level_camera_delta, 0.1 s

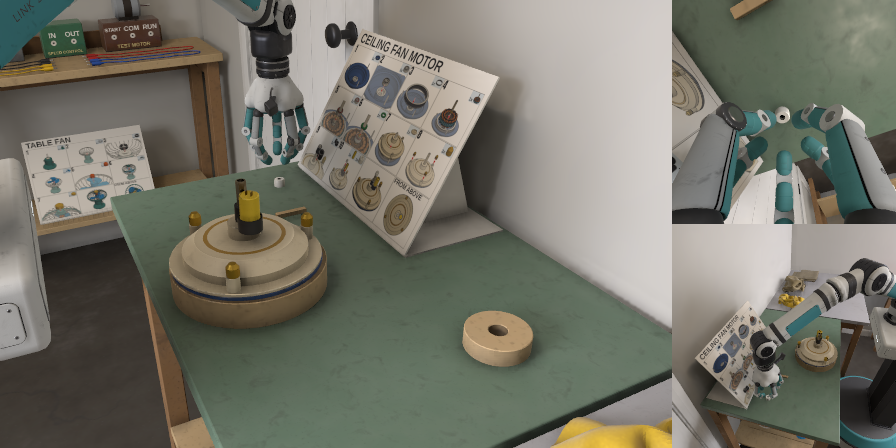R -118 443 1153, -1 100 -1, -62 0 79, 37, tips 0 -27 147, 25 -8 147, 16 21 146, -15 22 147, -25 -8 147. Base. Camera 511, -1 46 89, 100 1 0

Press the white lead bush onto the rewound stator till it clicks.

R500502500500500500501t500500500i500500500m500500501r500501500l500500500
